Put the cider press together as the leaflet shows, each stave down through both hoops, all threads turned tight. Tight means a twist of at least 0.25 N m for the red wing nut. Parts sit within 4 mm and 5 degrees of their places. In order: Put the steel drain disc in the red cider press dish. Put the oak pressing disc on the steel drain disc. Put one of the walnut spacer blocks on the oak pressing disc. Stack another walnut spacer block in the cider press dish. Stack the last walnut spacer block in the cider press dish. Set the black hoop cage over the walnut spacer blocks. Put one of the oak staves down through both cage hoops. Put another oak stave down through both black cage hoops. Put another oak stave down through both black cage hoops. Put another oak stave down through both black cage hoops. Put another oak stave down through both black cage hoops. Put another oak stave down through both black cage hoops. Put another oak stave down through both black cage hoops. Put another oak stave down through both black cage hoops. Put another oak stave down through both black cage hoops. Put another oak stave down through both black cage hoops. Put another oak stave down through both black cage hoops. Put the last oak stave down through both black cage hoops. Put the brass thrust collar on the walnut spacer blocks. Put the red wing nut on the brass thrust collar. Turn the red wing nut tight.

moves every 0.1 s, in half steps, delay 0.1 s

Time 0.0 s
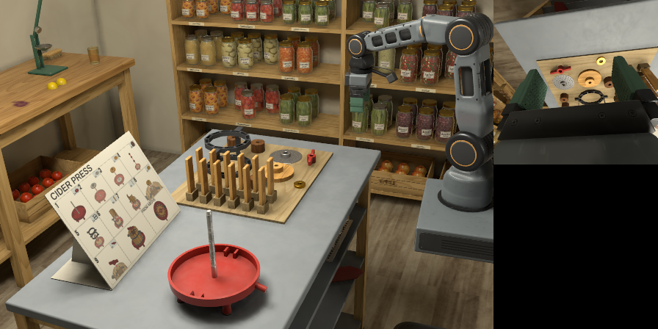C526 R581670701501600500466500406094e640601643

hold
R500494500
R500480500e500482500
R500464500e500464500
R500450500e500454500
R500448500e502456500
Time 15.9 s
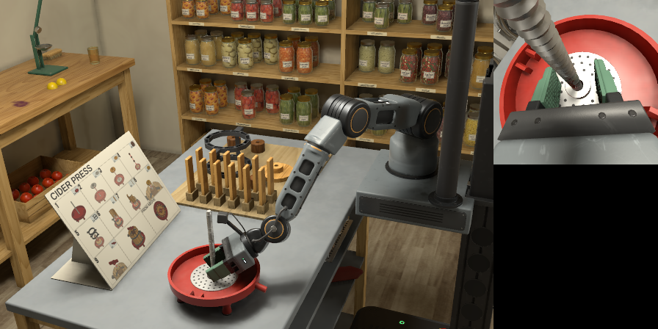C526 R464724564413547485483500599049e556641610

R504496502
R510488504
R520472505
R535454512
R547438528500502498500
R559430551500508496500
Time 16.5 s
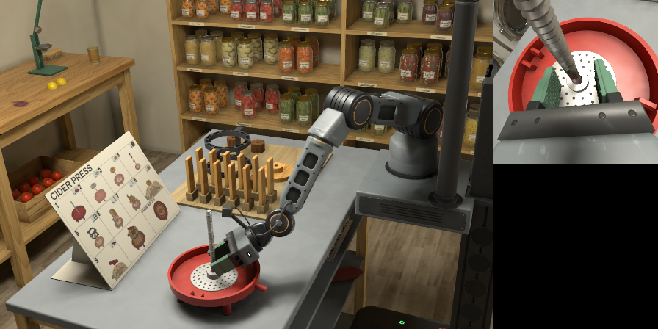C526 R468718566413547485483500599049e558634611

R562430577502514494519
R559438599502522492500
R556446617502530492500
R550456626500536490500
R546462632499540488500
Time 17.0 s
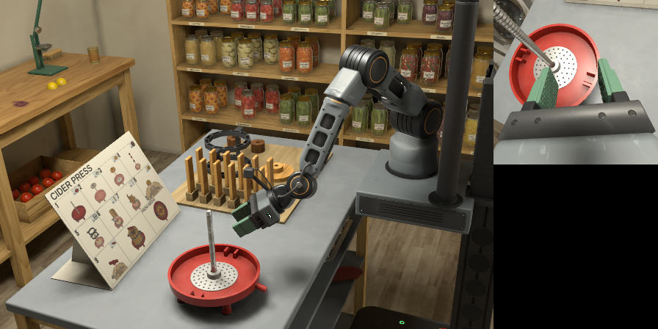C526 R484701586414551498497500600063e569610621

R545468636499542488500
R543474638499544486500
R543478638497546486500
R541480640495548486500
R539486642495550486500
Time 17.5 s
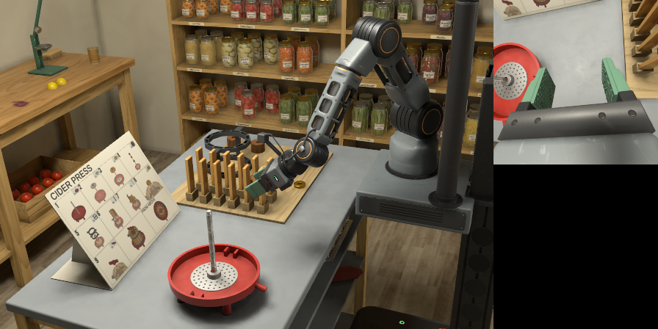C526 R496693621425560527533500594068e579597636

R537490642493550486500
R535496644491550486500
R535500642489550486500
R531506641487550487500
R529512639487548489500
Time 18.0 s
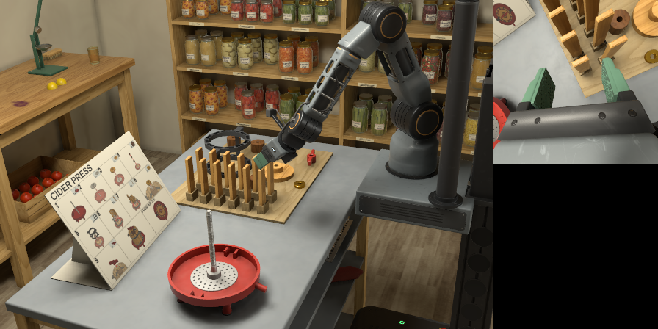C526 R505691657449571549570500572068e584591649

R527518637487546489500
R525524637488544491500
R521532637486542493500
R518544631486538495500
R514554625488534495500
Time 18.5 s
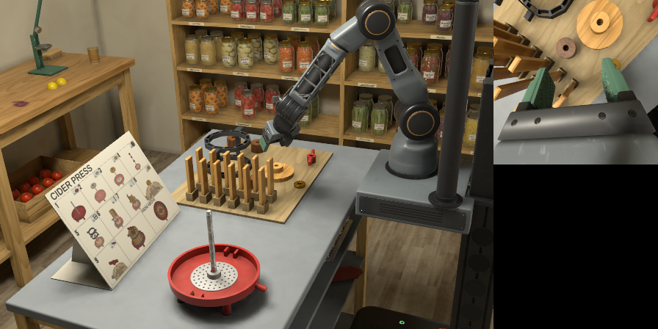C526 R512696692477581554592500539068e580592661

R510568616488530497500
R507580600490522498500
R506584580494514498500
R502568550
R499546524498502500500
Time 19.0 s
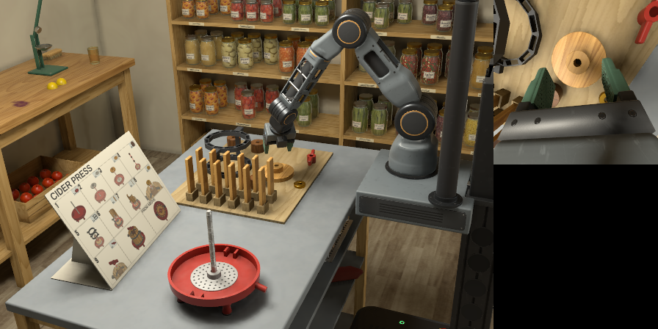C526 R515714719492586550599500517068e567602676

R498522508
hold
hold
R498504502
R496512504
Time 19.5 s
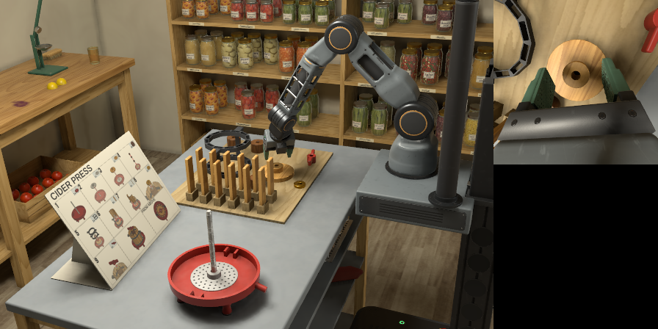C526 R515720722492587549599500516068e564606679

R494524504
R492536502502498500500
R494542502
R496540502
R500528500
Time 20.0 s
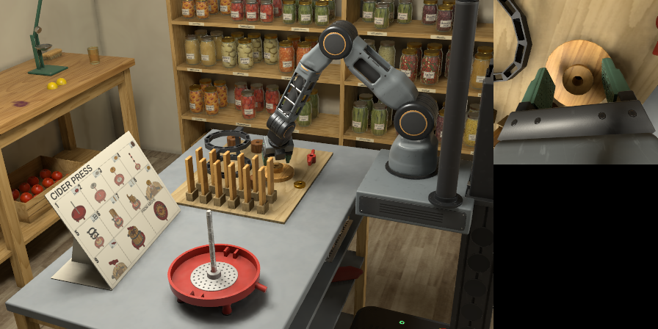C526 R514727723492586550599500517068e560611681

R500516500500500500494
R500506500
hold
R500500500
R500500500500500500494
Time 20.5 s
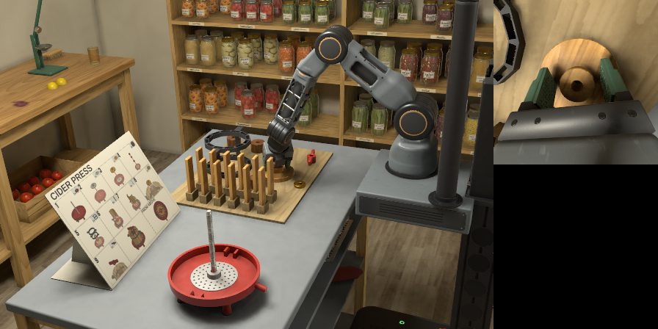C526 R514731723492586550599500517062e557614682

hold
R500500500500500500494
hold
R500500500500500500494
hold
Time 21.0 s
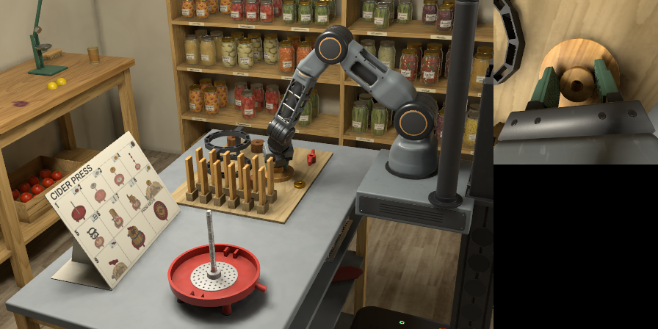C526 R514731723492586550599500517050e557614682

R500500500500500500494
hold
R500498500
R500490500
R500476500
R500448494500496500500
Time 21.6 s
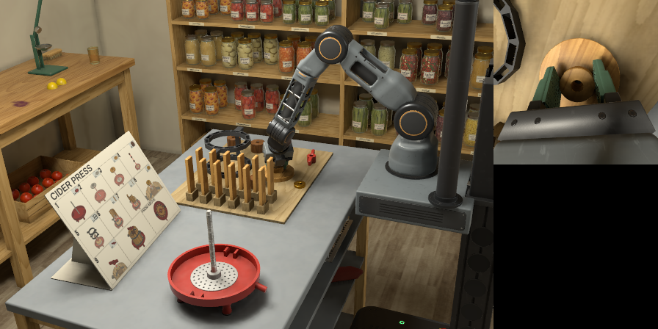C526 R514731723492586550599500517047e558614682

R497420486500492500500
R495398472500486500500
R490386454498478500500
R485388433498470500500
R480398417498464498500
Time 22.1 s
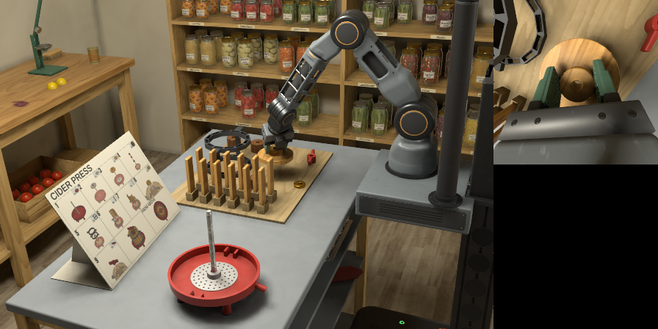C526 R513710718487587548596500527047e570600675

R475410403498462498500
R473418393498458498500
R472430385498456498500
R470436379498454498500
R468444375498454498500
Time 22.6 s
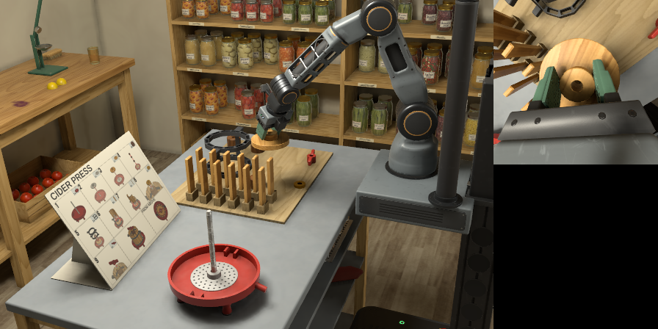C526 R506687693472587540582499558047e586590662

R468450371498452498500
R468458369498452500500
R466462368498452500500
R465468366500450500500
R465472364500450502500
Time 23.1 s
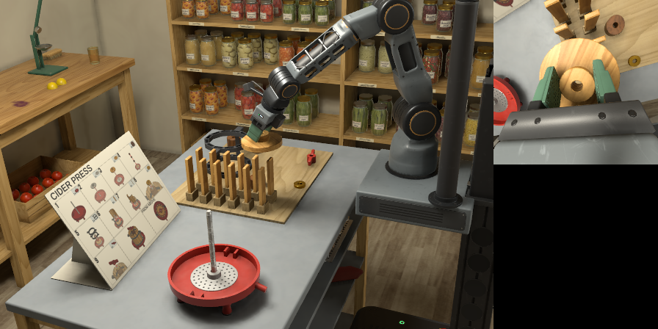C526 R498674660459588525551499586047e592588656

R465476364500454502500
R465480364498456502500
R465486364498458502500
R465488364500458502500
R465492364500462502500
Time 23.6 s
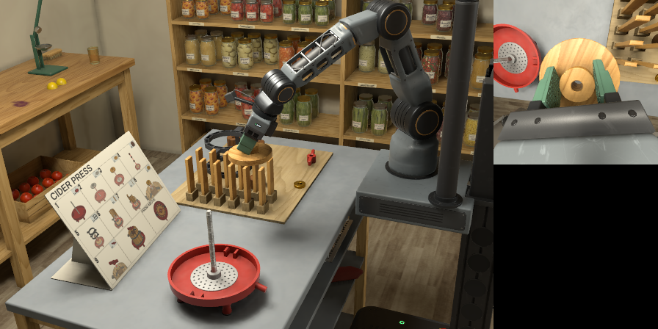C526 R489669625452587507513500599047e586590648

R463498364498466502500
R462506372498472502500
R462510382498478502500
R470514409
R479512441500494500500
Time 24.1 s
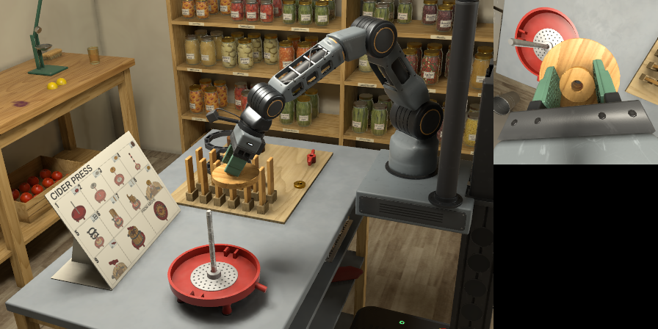C526 R479669592451587493486500599047e574599636

R489506473
hold
hold
hold
hold
R496500492500500500505
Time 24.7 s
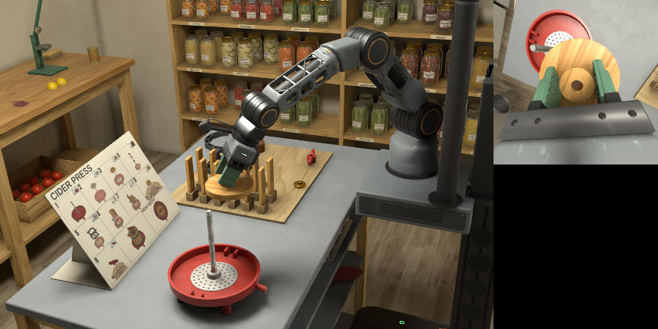C526 R476670584451587492483500599047e571603631

R487500479
R476500459500500502500
R467500444
R463498434
R461500434
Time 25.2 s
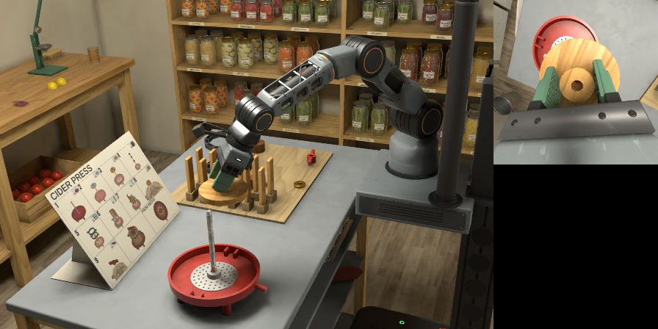C526 R472671577451587492483499599047e566610626

R467504446498500502500
R476510459
R487516477
R494526490500500502500
R498538498500500506500
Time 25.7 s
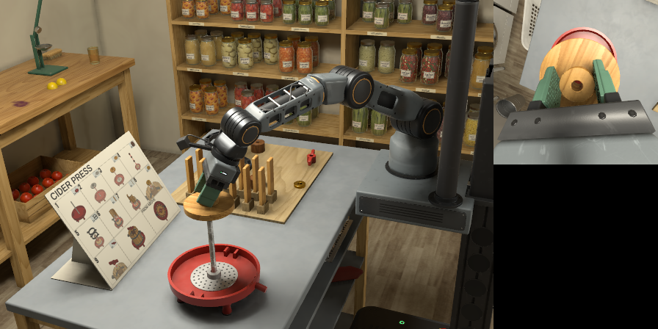C526 R464673564450586492483500599047e558625618

R500550500499500512500
R500558502495502522500
R498562502494502532500
R500558502494500534500
R500554500496498532500
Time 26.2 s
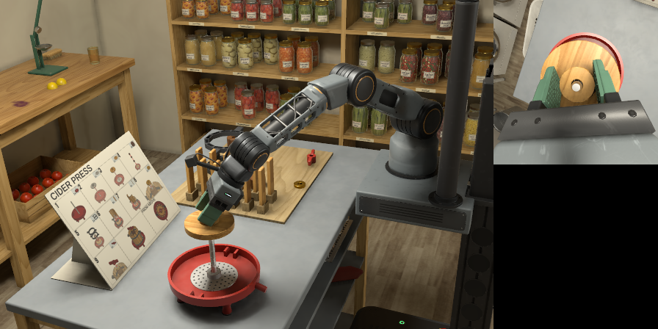C526 R464686564437577491485499599046e560623618

R500552500495500530500
R500556500493500528505
R498564500493500526500
R498570500495500524500
R498568498495500522500
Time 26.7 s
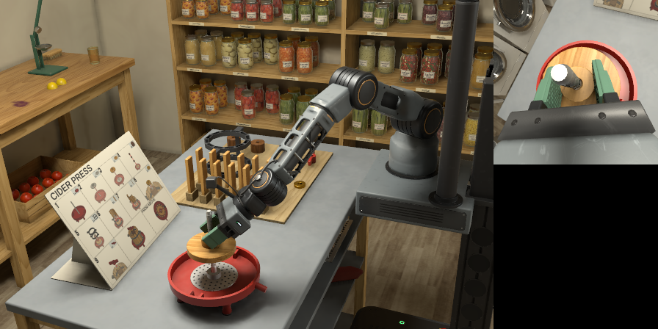C526 R464702564419558487484499599044e560626615

R498560498497500516505
R498544498497500512500
R498526498
R496514498
hold
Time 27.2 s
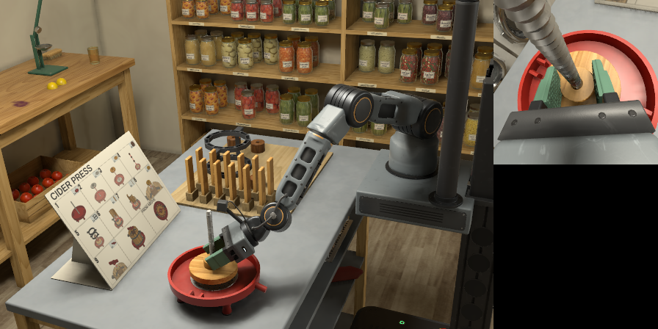C526 R465715564413547486484500599044e557635611

hold
R500500500500500500500
hold
hold
hold
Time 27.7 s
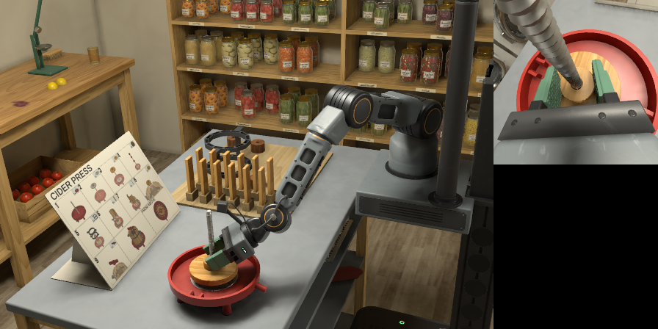C526 R464716564413547486484500599044e557635611

hold
hold
hold
hold
R500500500500500500516
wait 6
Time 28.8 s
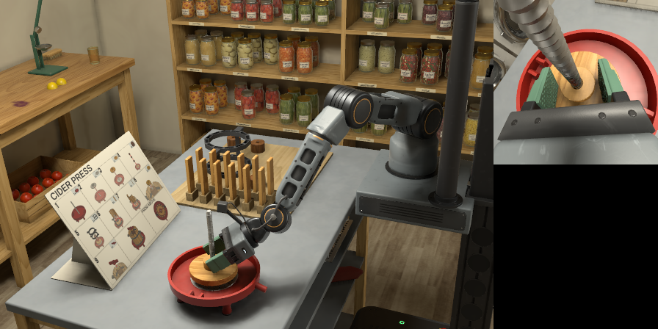C526 R465716564413547486484500599060e557635611

R504494500
R508486502
R522470507
R537454516
R546440536500502500500
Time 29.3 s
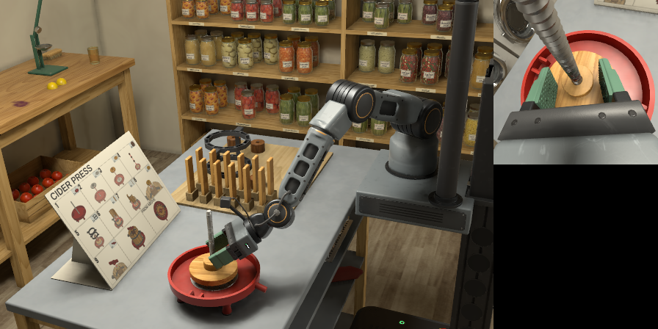C526 R468712565413547486484500599060e559632612

R551436562500504500505
R548442590500510500500
R543450610500514498500
R538460624500520496500
R534470631500522496500
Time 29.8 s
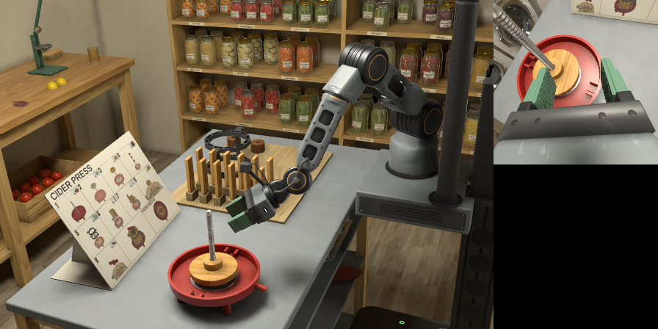C526 R480697585412547492491500600065e568611622

R531476635500526496500
R529478635502526496500
R529482635500528496500
R527484637500530496500
R525488637500530494500
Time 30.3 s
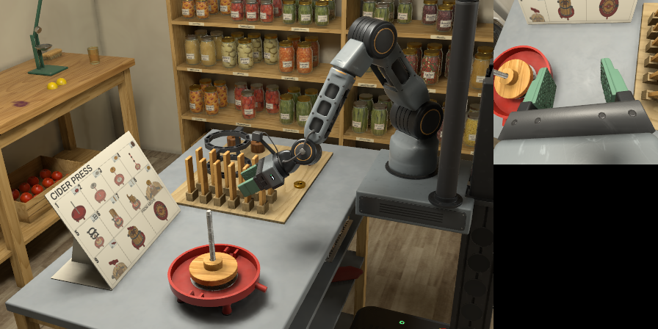C526 R488691619414550511513501599065e575598636

R525490637500530494500
R525492639500532494500
R523494641500534494500
R521496639498534494500
R521498641498534494500
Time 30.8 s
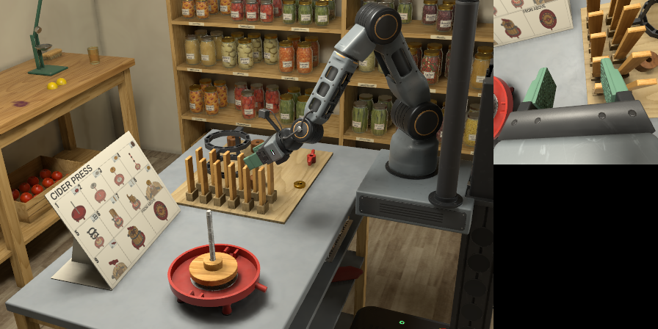C526 R494688654423555532539500592065e581592649

R521500641498534494500
R521502639498534494500
R519504639496534494500
R517506639496534494500
R515510639496532494500
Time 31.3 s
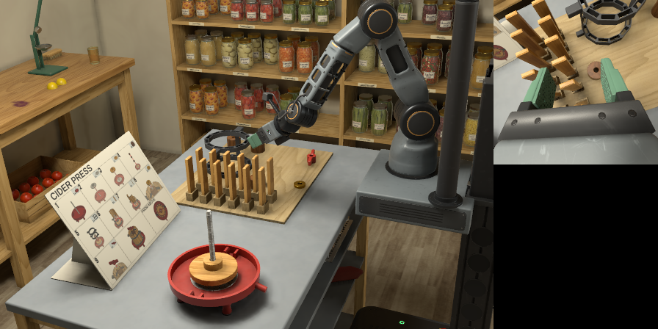C526 R500689689438560550563501577065e583591659

R513512640496532494500
R511514636496532496500
R511518636496530496500
R509524636496528496500
R505528636496528496500
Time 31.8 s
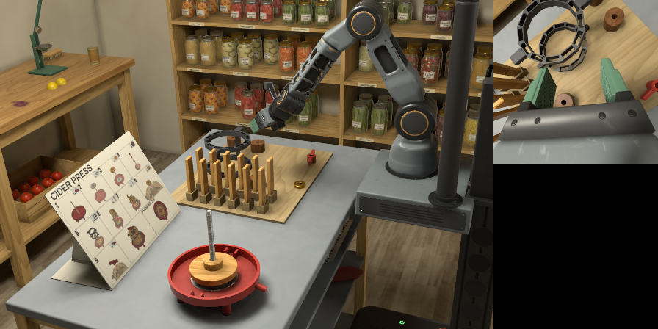C526 R503692724455564562582501558065e578595671

R500534632496526496500
R498540630494526496500
R496550624494522498500
R492562619496520498500
R489576601498514498500
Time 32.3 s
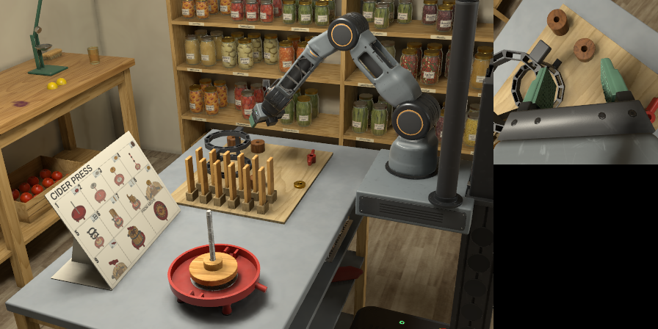C526 R503703757471569567592501539065e568606688

R486586579498510500500
R489578553
R493558530
R497532514
R500514504
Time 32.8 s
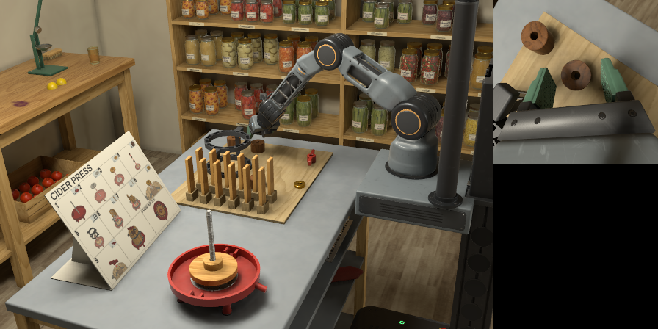C526 R501721772476570567594501533065e560625700

R500504502
hold
hold
R498502500
R496506502
R492518502500500498500
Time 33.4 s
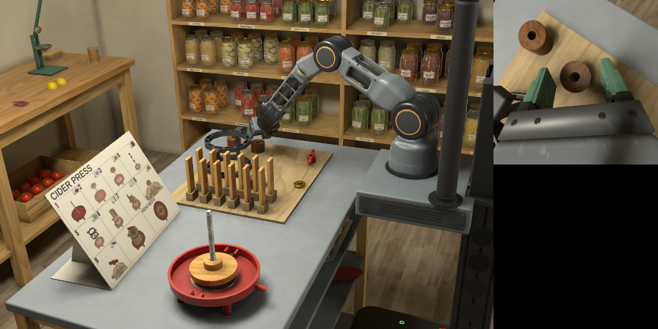C526 R500722772475570568594501533065e560626701

R490532504
R492542502
R496542502502500500500
R498532502
R500520500500500500494
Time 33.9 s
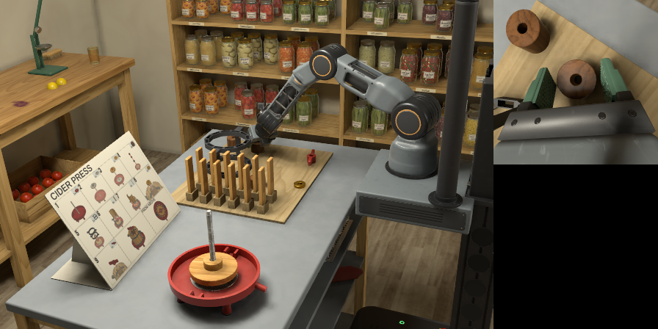C526 R499731773476569568594500533065e557633703

R500508500
hold
hold
R500500500500500500494
R500500500500500500494
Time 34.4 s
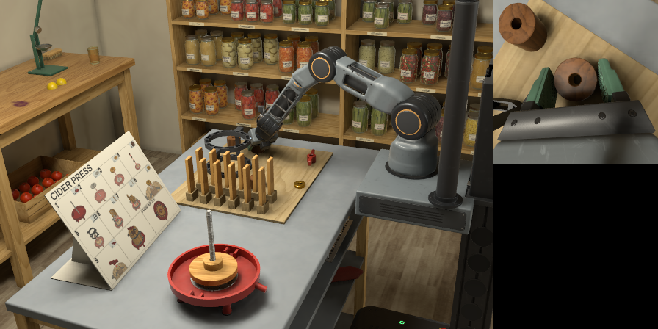C526 R499733773476570568594500533056e556635703

R500500500500500500494
R500500500500500500494
R500500500500500500494
hold
R500498500500500500494
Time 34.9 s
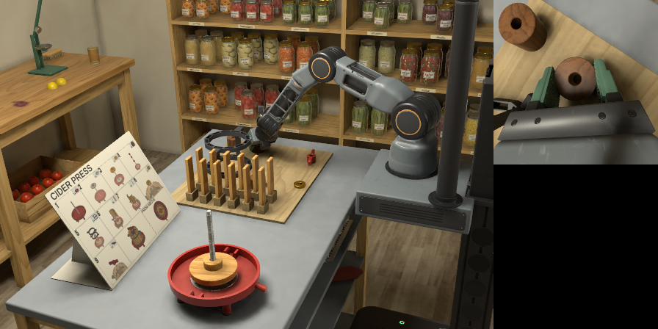C526 R499733773476570568594500533050e556635703

R500492500
R500484500
R506464490
R511442477
R518424453500496500500
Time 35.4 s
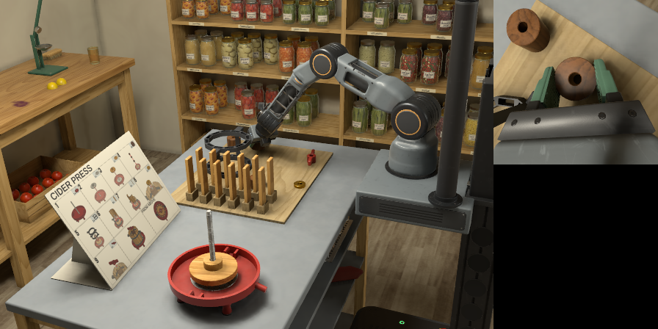C526 R499728772476570568594500533050e557632702

R525420429500492500500
R528424409500488500500
R525432395500486498500
R520438385498482498500
R514444379498482498500
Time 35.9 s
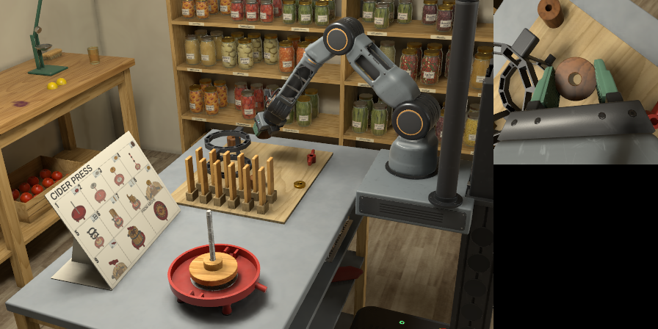C526 R505708750470569565591500542050e565610690

R510450377498480498500
R504454376498480498500
R502456374498480500500
R498458372498478500500
R494460370498476498500
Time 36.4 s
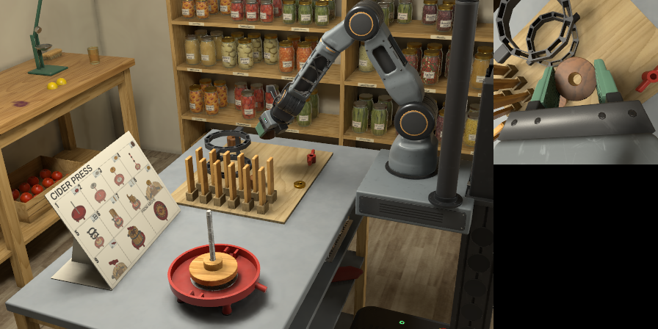C526 R507695718459570558582500557050e577595672

R492462372498476498500
R490464372498478498500
R486466371498476498500
R484468367498476500500
R482470369498476500500
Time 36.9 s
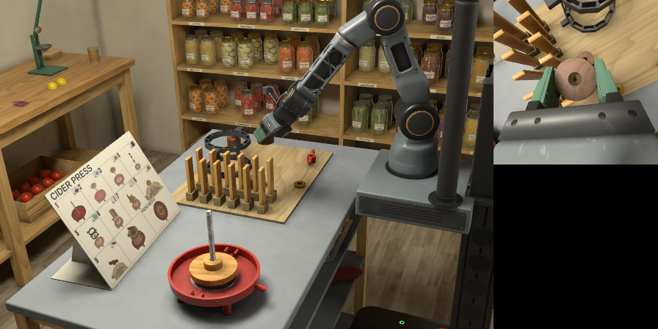C526 R504685685449571548568499573050e588589660

R480470369498476500500
R478470369500474500500
R478472367500474500500
R478474369500476500500
R476476369500478500500
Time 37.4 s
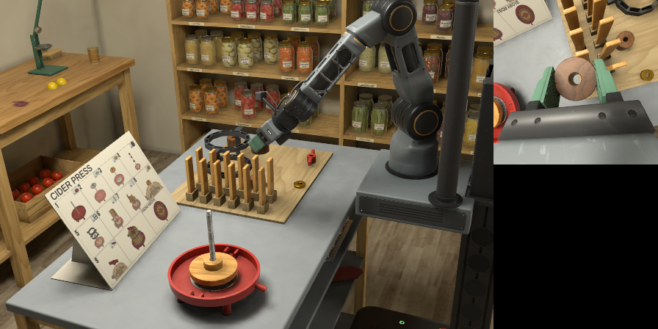C526 R498678652440571537552499586050e592588652

R473476365498478502500
R471478365498478502500
R472478367500478502500
R470480367500478500500
R470484367500480500500
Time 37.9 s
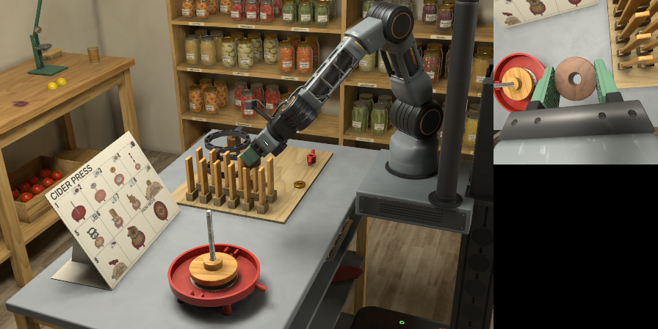C526 R491672618433570525534499594050e587591643

R468488369498482502500
R464490370500484502500
R460496376500486502500
R456504386500488500500
R460510412498492500500
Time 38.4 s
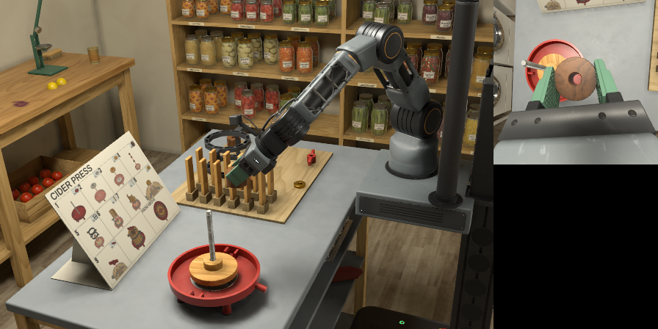C526 R482670585430570516521499598050e578600629

R469510441
R483508471
R493502488
hold
hold
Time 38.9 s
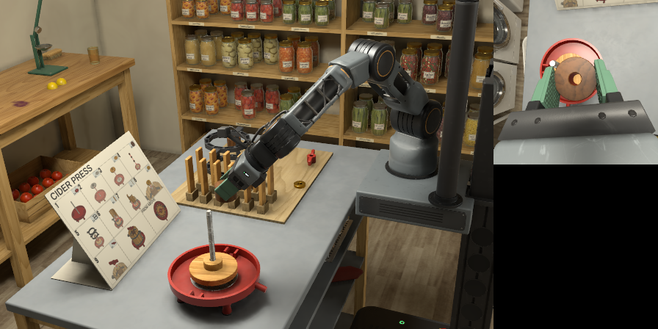C526 R476672574430570514519500598050e572608621

R492500494
R483500487
R469502473502500502500
R458502464
R460506462
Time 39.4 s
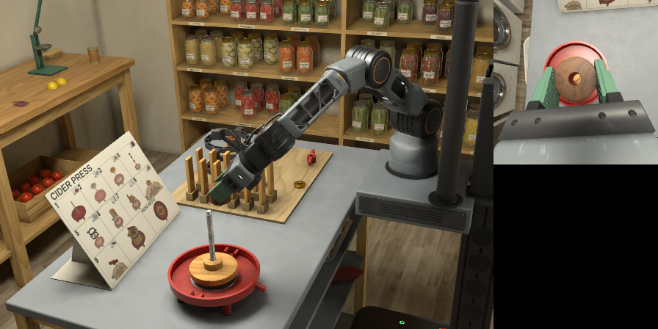C526 R472672570429569514519499598050e569612618

R469510471
R481516483
R492524492
R498538498
R500550500
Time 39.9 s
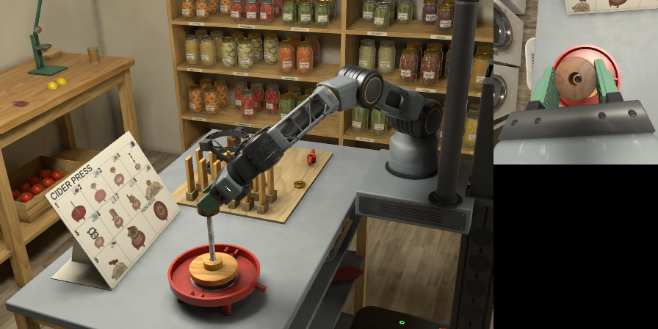C526 R466676565429569514519499598050e564623613

R500562500
R500570500
R500574500
R500576500
R500576502
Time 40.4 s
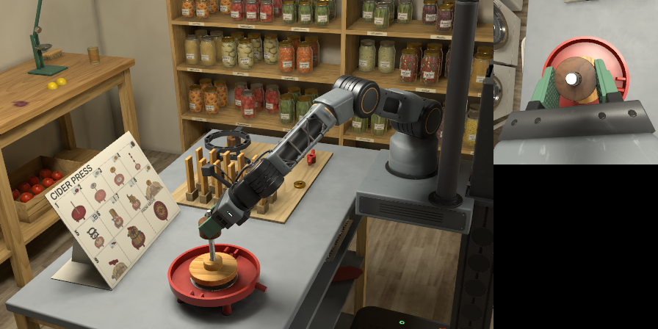C526 R466694565429569514519499598050e561629611

R500568500
R500558500
R500542500
R500526500
R500512500
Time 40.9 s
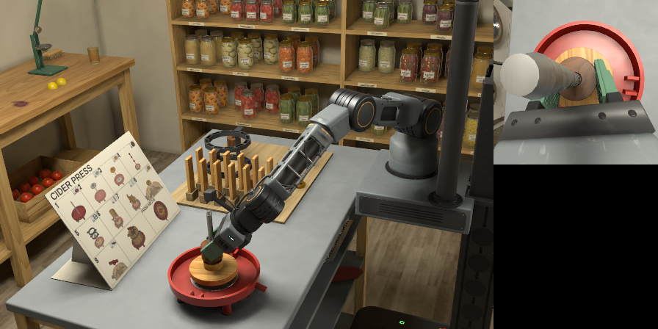C526 R466709565429569514519499598050e559637609

R500504500
hold
hold
R500500500500500500516
hold
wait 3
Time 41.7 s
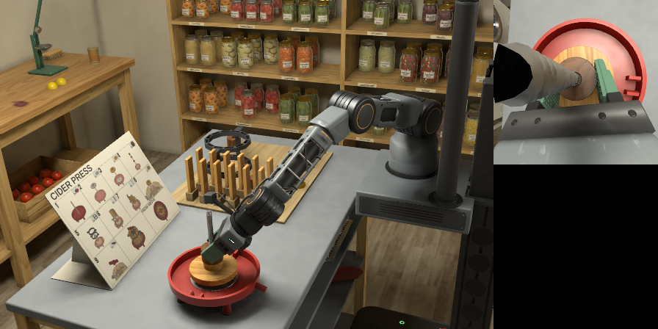C526 R466710565429569514519499598055e558638609

hold
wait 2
R504494500
R510486500
R522468499500502500500
R540450500500508500500
